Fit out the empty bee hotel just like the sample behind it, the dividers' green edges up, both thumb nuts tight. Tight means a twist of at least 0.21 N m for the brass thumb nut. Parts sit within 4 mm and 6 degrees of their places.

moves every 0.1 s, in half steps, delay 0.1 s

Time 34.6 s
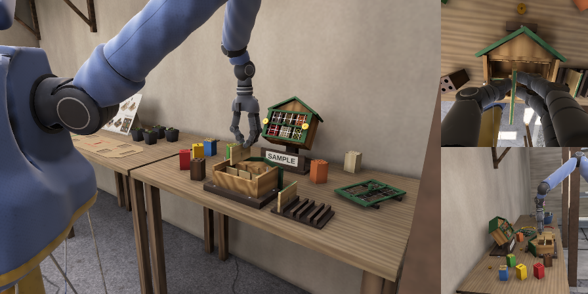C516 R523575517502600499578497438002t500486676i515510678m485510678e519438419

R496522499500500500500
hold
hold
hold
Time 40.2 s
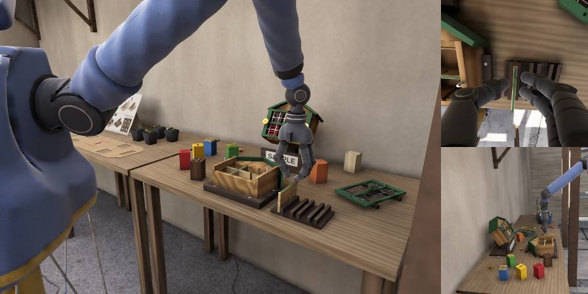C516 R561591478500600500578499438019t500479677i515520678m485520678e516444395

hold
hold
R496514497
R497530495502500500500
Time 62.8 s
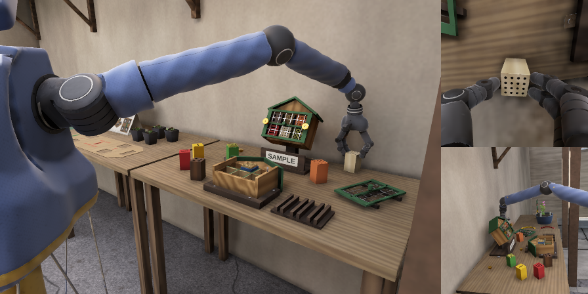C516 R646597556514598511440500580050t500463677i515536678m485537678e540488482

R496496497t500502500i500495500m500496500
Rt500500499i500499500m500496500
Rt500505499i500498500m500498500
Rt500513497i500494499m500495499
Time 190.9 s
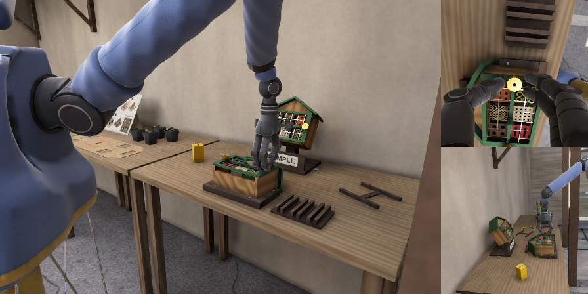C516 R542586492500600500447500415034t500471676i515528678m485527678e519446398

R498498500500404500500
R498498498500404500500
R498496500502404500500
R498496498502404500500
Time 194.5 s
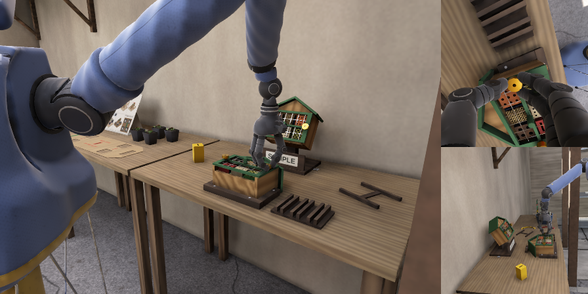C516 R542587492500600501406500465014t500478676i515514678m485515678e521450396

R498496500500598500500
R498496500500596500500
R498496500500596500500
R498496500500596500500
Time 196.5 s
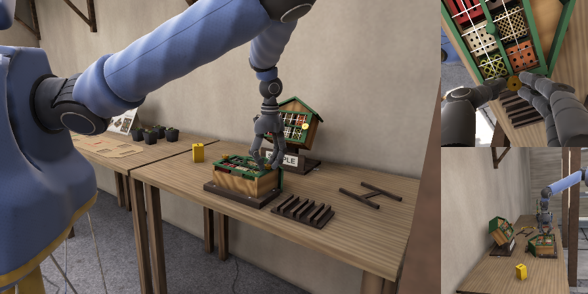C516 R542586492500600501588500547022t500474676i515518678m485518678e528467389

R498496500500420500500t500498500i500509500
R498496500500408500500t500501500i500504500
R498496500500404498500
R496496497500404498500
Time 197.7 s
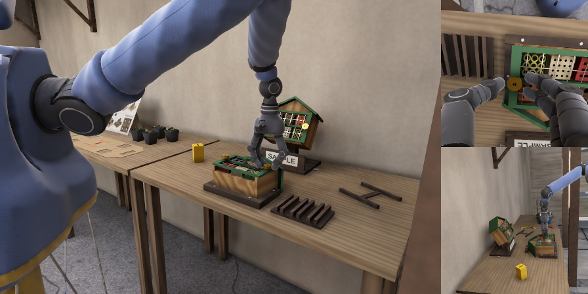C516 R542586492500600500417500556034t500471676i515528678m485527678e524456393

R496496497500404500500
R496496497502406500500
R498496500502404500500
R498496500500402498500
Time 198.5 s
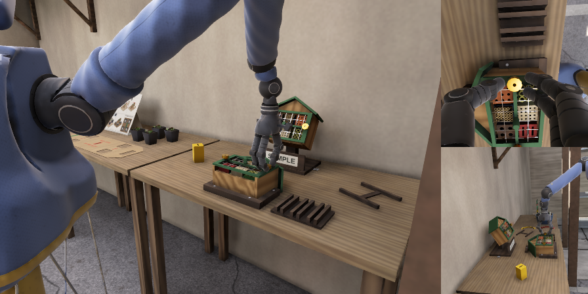C516 R542586492500600500435500424034t500471676i515528678m485527678e520447397

R498496498500404500500
R498496498502402500500
R496496497502402500500
R496496499500404500500
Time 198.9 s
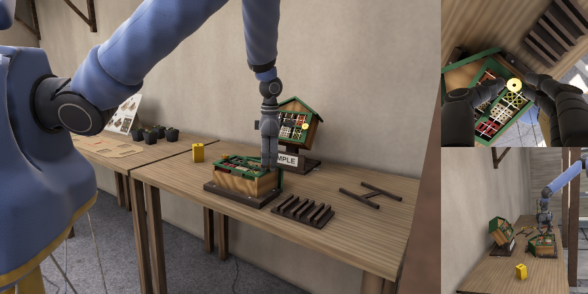C516 R542586492500600501511501401034t500471676i515528678m485527678e516441401

R498496498500404500500
R498498500500404500500
R498498498502404500500e488478520
R498498498502404500500
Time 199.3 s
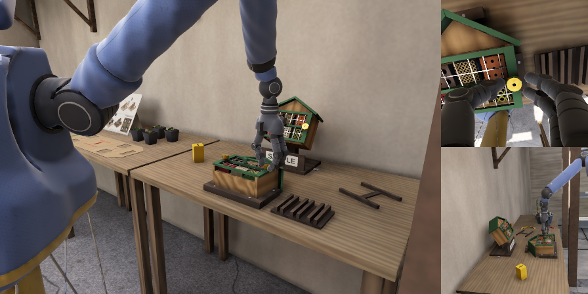C516 R542587492500600500568500426034t500471676i515528678m485527678e515438404

R498496498500404498500
R496496497500410498500t500505500i500495500m500495500
R496498499500424500500
R498498498500448500500t500505500i500495500m500495500
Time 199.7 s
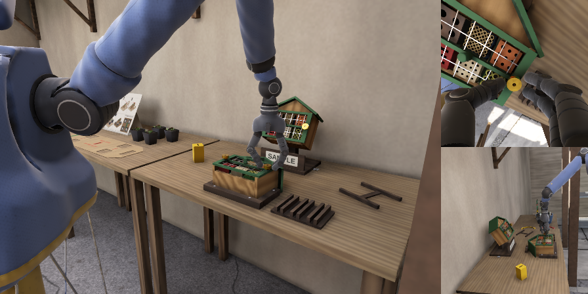C516 R542587492501600500599499486029t500474676i515525678m485525678e511432408

Rt500505500i500495500m500495500
Rt500499500i500495500m500495500
R498498498t500499500i500495500m500495500
R498498498500502500500i500495500m500495500
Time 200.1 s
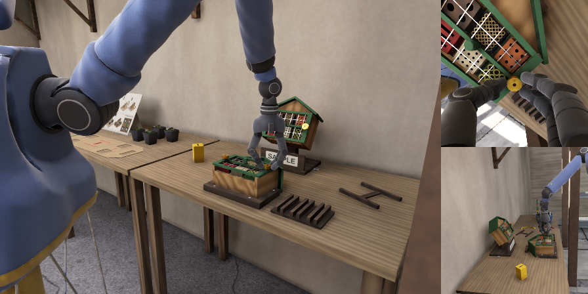C516 R542587492500600500600500502022t500475677i515519678m485519678e510431410

Ri500495500m500495500
Ri500501500m500495500
R496496499500512500500t500507498i500497498m500497498
R496498499500532500500t500513496i500492497m500493497
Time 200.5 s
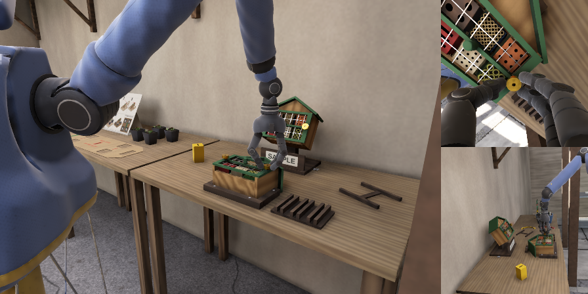C516 R542587492500600500600500500020t500474677i515517678m485516679e510431410

R498498500500556500500i500491497m500492496
R498496500502580500500
R498496498502592500500t500512496i500491497m500490496
R498496498500596500500t500514495i500490497m500489496
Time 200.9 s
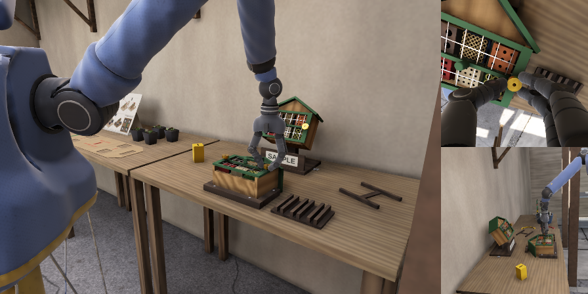C516 R542587492500600501589500454017t500476676i515516678m485516678e512434407

R498496500500596500500t500515494i500489496m500489496
R498496500500598500500
R498496500500598500500
R498496500500596500500m500489496
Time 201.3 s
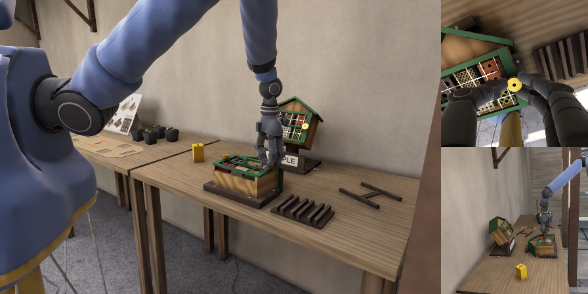C516 R542587492500600501536501407015t500477676i515515677m485515678e515439403

R498496498500596500500
R498496498500596500500
R498496500500596500500
R498496500500594500500
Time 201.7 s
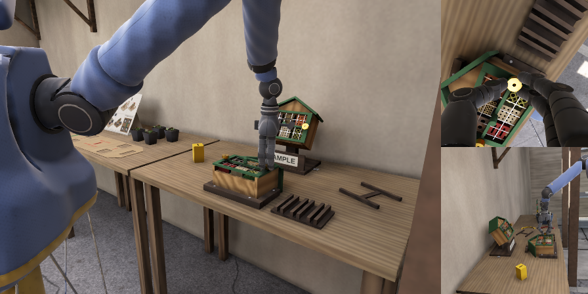C516 R542587492500600501465501406015t500477676i515515677m485515678e518444399

R498496500500596500500
R498496500500596500500
R498496498500596500500
R498496498500598500500
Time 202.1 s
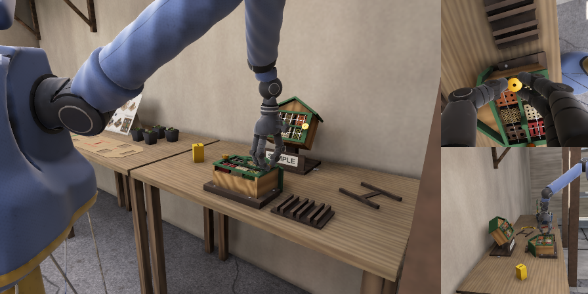C516 R542587492500600501412501452015t500478676i515515677m485515678e520449396

R498496498500598500500
R498496500500596500500
R498496500500596500500
R498496500500596500500
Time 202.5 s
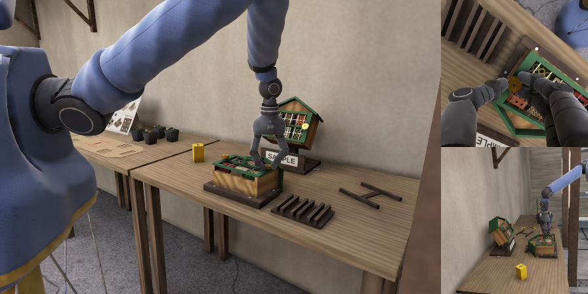C516 R542587492500600501403500523015t500478676i515515677m485515678e522453394

R498496498500596500500
R498496498500596500500
R498496500500596500500
R498496500500596500500
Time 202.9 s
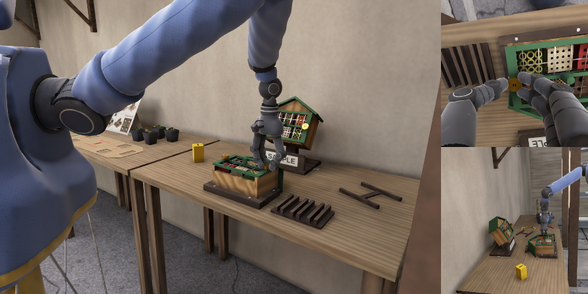C516 R542587492500600501442499582015t500478676i515515677m485515678e524458392

R498496500500596500500
R498496498500596502500
R498496498500596502500
R498496498500596500500
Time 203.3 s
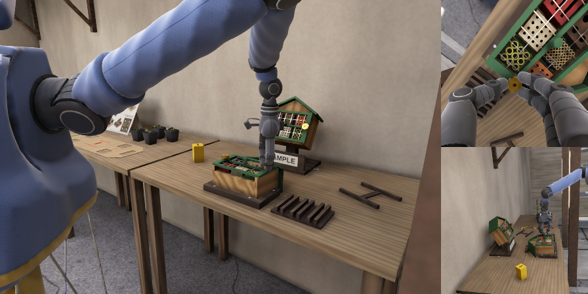C516 R542587492500600501511499599015t500478676i515515677m485515678e526462390

R498496500498596500500
R498496500500596500500
R498496498500588500500t500507498i500495498m500494498
R498496498500572500500t500501500i500501500m500501500
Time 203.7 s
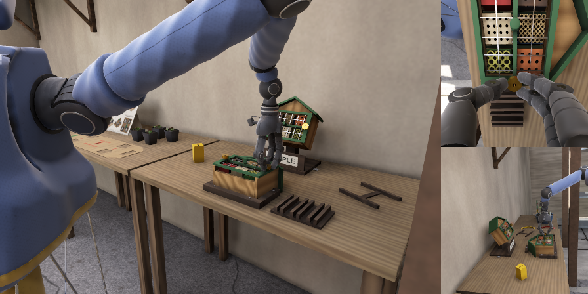C516 R542587492500600501574499568014t500478676i515515677m485515678e527466389

R498496498500548500500t500499500i500502500m500502500
R498496498500524500500t500498500i500503500m500503500
R496496499500496500500t500497500i500503500m500504500
R496496499500464500500t500493500i500510500m500510500
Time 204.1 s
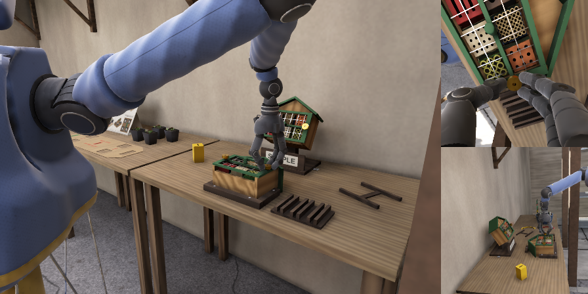C516 R542587492500600501590500543020t500475676i515518678m485517678e528467388

R498496500500436500500m500509500
R498494500500416500500t500498500m500507500
R498494500500406498500t500501500
R496496497500404498500t500502500
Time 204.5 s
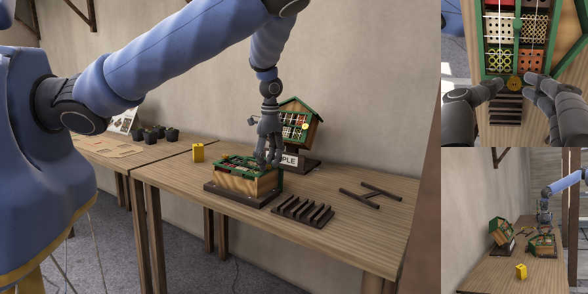C516 R542586492500600501557500582034t500470677i515527678m485527678e527465389

R496498497500404500500
R498498500500404500500
R498496500500404500500
R498496500500404500500
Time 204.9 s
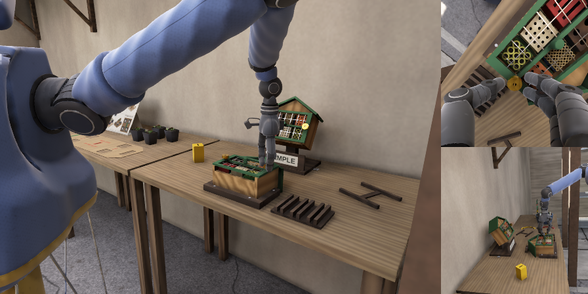C516 R542586492500600500489500599034t500471676i515527678m485527678e526461391

R498496500500404500500
R498498498500404500500
R498498498500404500500
R498496500500404500500
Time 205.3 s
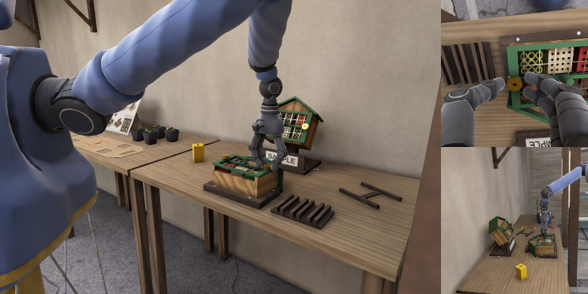C516 R542586492500600500420500560034t500471676i515527678m485527678e524456393

R496496499500404498500
R496496499502404498500
R498496498500402500500
R498496498500404500500
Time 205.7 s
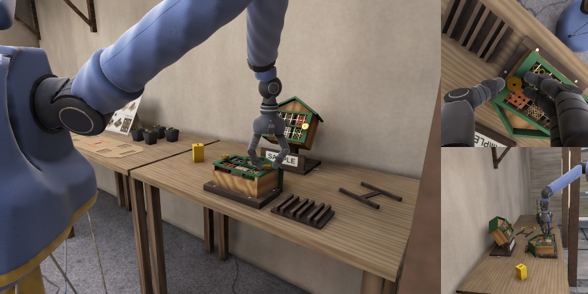C516 R542586492500600501400500501034t500471676i515527678m485527678e522452394

R498498500500404500500
R498498498500404500500
R498496500500404500500
R498496500502404500500
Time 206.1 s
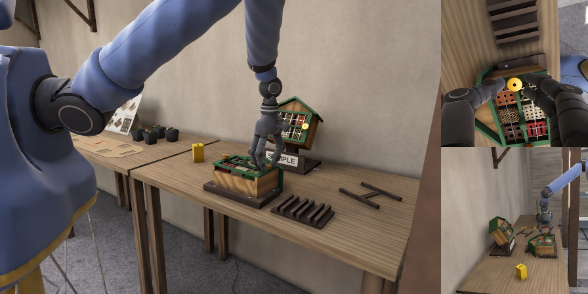C516 R542586492500600500425500434034t500471676i515527678m485527678e520448397

R498496500502404500500
R498496498500404500500
R496496497500404498500
R496498497500404498500
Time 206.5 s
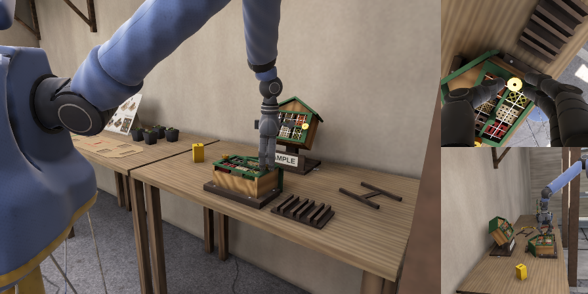C516 R542586492500600500497500400034t500471676i515527678m485527678e517442401

R498496500500404500500
R498496498500404500500
R498496500502406500500
R498498498500406500500
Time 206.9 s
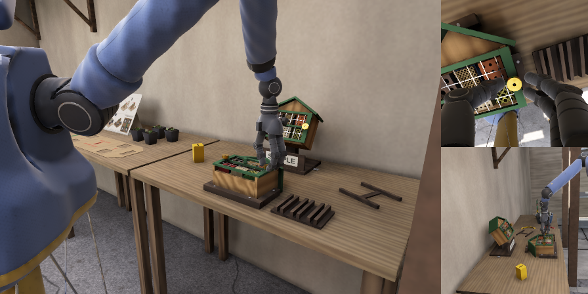C516 R542586492500600500556500417034t500471676i515527678m485527678e515439403

R498498498500404500500
R498498498500404500500m500499500
R496498497500412500500t500505500i500496500m500495500
R496498499500428500500
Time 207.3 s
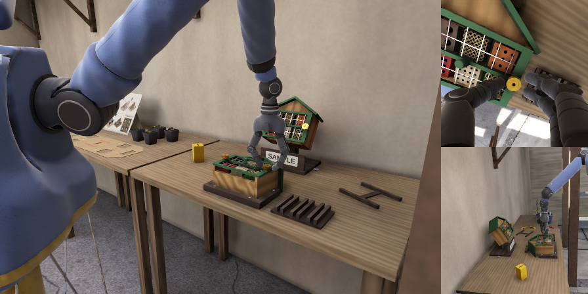C516 R542587492500600500597500475033t500471676i515527678m485527678e512434407

R498496498500454500500t500505500i500496500m500495500
R498496498t500501500i500496500m500495500
R498496498502500500500t500499500i500496500m500495500
Ri500496500m500495500
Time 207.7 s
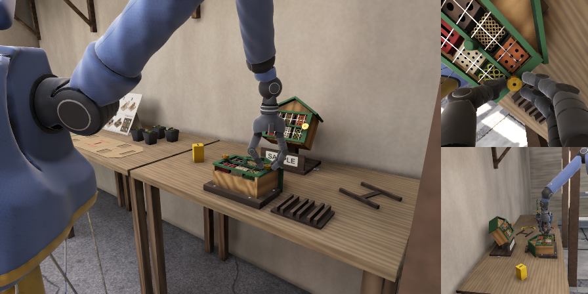C516 R542587492500600500600500502024t500475677i515522678m485521678e511432409

Ri500496500m500495500
R498498500t500501500i500496500m500495500
Ri500496500m500495500
R496498499500510500500i500496500m500501500
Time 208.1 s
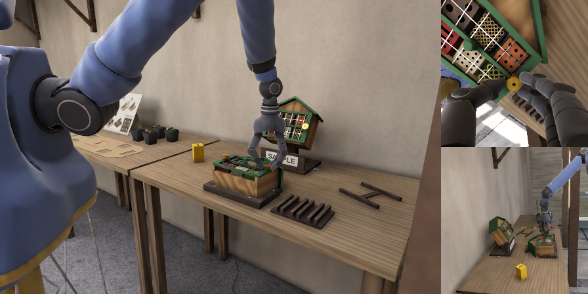C516 R542587492500600501600500501020t500474677i515518678m485516678e511432408

R496496499500526500500t500505498i500498499m500496498
R496498499500552500500t500514495i500492496m500489495
R498498498500578500500t500521491i500486493m500482492
R498496498500592500500t500521491i500485494m500481492
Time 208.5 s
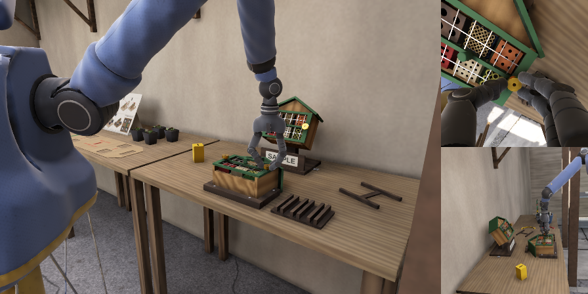C516 R542587492500600501596500473015t500477676i515515677m485515678e512434407

R498496500500596500500t500522491i500485494
R498496500500598500500t500521491
R498496500500598500500m500482493
R498496498500596500500
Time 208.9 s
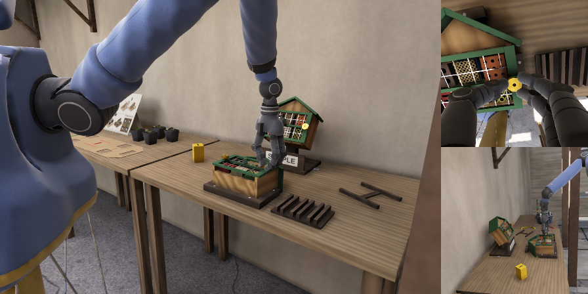C516 R542587492500600501554501416014t500478675i515514677m485514677e515438403

R498496498500596500500
R498496500500596500500
R498496500500596500500
R498496500500596500500
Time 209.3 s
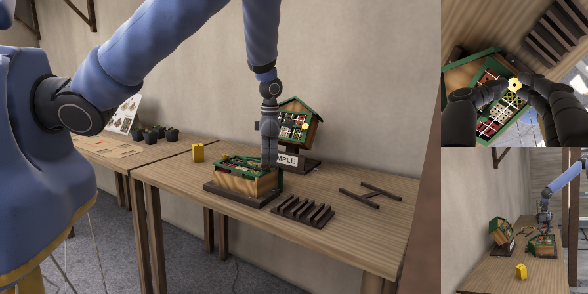C516 R542587492500600501485501401014t500478675i515514677m485514678e518443400

R498496498500596500500
R498496498500596500500
R498496498498598500500
R498496500498596500500e513518498
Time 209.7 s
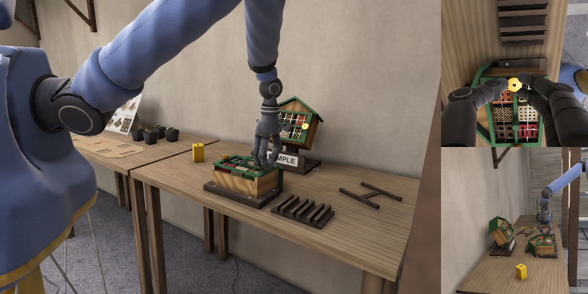C516 R542587492500600501417500444014t500478675i515514677m485514678e521449396

R498496500500596498500
R498496498500596498500
R498496498500596500500
R498496498500594500500
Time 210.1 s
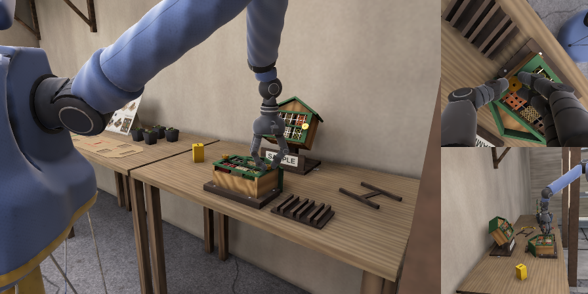C516 R542587492500600501400500503014t500478675i515514677m485514678e522452395

R498496498500596500500
R498496498500598500500
R498496498500596500500
R498496498500596500500
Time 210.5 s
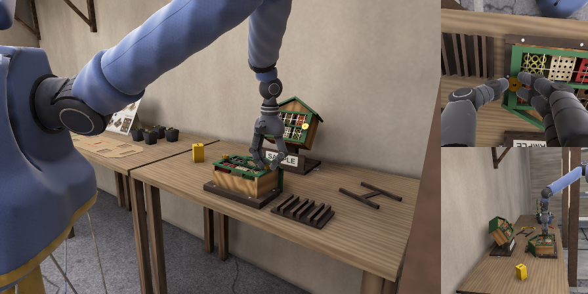C516 R542587492500600501434499575013t500478675i515514677m485514678e524458392

R498496500500596500500
R498494500500596500500
R498494500500588500500
R498496500498566500500t500520492m500481491
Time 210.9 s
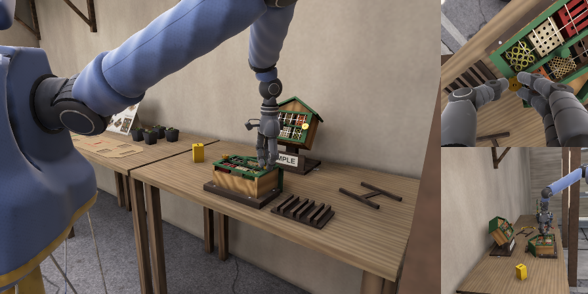C516 R541587492500600501490499599013t500478675i515514677m485514678e525461390

R498496498498542500500
R498496498500520500500
hold
R500496498500502500500
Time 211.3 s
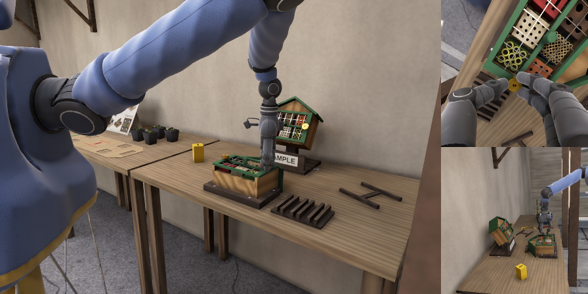C516 R541587492500600501516499599013t500478675i515513676m485515678e526463390

hold
R500494498500500500500t500512496i500493497m500487495
R500494498500494500500t500502499i500499499m500498499
R500494498500490500500t500499500i500501500m500501500
Rt500498500i500502500m500502500
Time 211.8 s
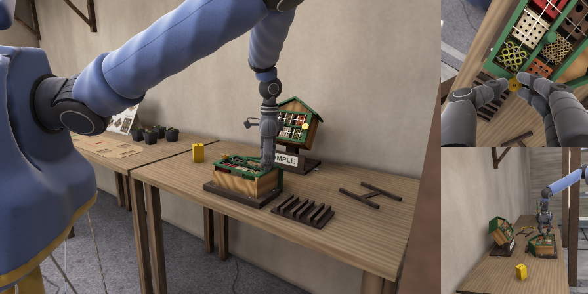C516 R541587492500600501514499599014t500478676i515514677m485516678e526462390

R498494498t500497500i500503500m500503500
Rt500494500i500508500m500508500
R498486500t500494500i500511500m500510500
R498466500t500497501i500512501
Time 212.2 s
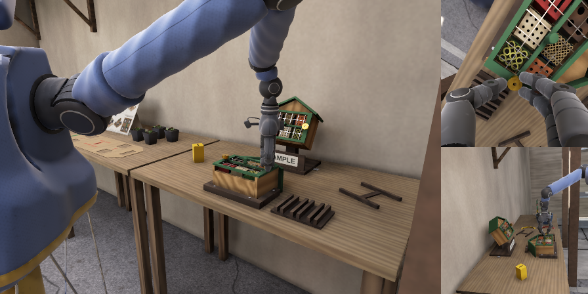C516 R542586492500600501512500599023t500474676i515519677m485520678e526462390

R498444498t500496501i500509501m500508500
R499426496501500496500t500488501i500513501m500513500
R503418493501500494500t500483500i500516500m500518500
R508414487504500491500
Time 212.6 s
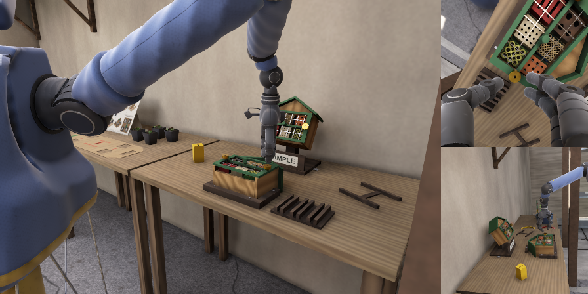C516 R542576492501600501512499599043t500466677i515532678m485532678e522457388

R515410485504498489500i500508500
R515412483504500489500
R513422484502500490500m500501500
R508442487501500492500
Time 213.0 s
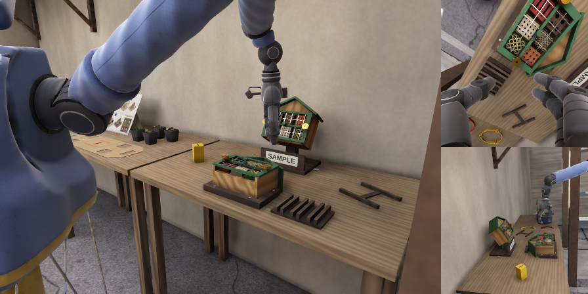C516 R545557489509600504511495599069t500453677i515545678m485545678e513449381

R505462493501500494500
R501482496
R498494500
hold
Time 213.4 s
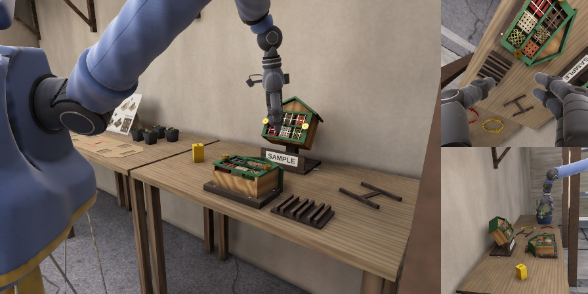C516 R547549487513599505511494599070t500453677i515545678m485545678e508445379

hold
hold
hold
hold
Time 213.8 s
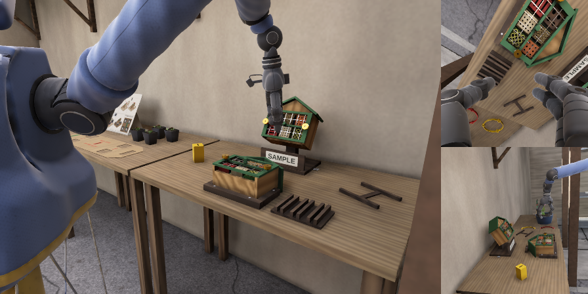C516 R547549487513599504511494599070t500453677i515545678m485545678e508445379

hold
hold
hold
hold
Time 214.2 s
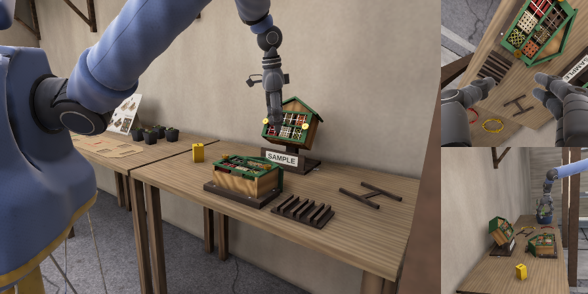C516 R547549487513599504511494599070t500453677i515545678m485545678e508445379

hold
hold
hold
hold
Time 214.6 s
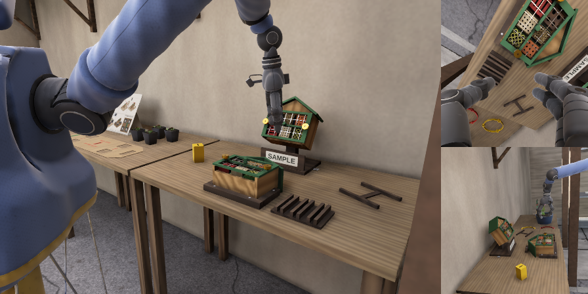C516 R547549487513599504511494599070t500453677i515545678m485545678e508445379

done
